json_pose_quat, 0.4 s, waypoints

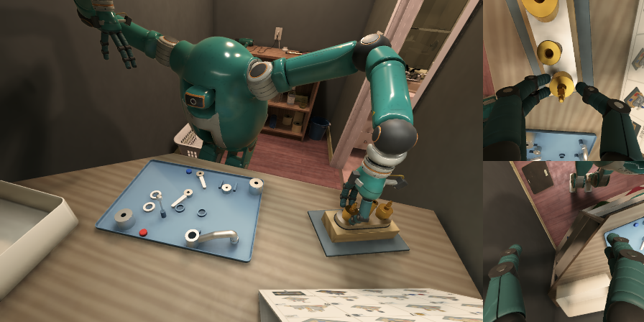R 291 -241 310, 0 0 -100, 0 100 0, 126, tips 0 -75 146, 12 74 147, -12 74 147. L 271 649 98, 0 1 -100, 91 42 0, 38, tips 0 27 145, 12 -27 147, -12 -27 147. Base. Camera 753 580 545, -67 -39 -63, -55 83 7
{"right": {"position": [0.291, -0.241, 0.310], "rotation": [0.002, 0.001, 1.000, 0.002], "gripper": 0.126, "thumb": [0.000, -0.075, 0.146], "index": [0.012, 0.074, 0.147], "middle": [-0.012, 0.074, 0.147]}, "left": {"position": [0.271, 0.649, 0.098], "rotation": [0.005, -0.537, -0.844, -0.005], "gripper": 0.038, "thumb": [0.000, 0.027, 0.145], "index": [0.012, -0.027, 0.147], "middle": [-0.012, -0.027, 0.147]}, "base": [0.000, 0.000, 0.000]}

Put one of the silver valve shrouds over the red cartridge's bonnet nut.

{"left": {"position": [0.273, 0.646, 0.154], "gripper": 0.051, "thumb": [0.000, 0.034, 0.145], "index": [0.012, -0.034, 0.147], "middle": [-0.012, -0.034, 0.147]}}
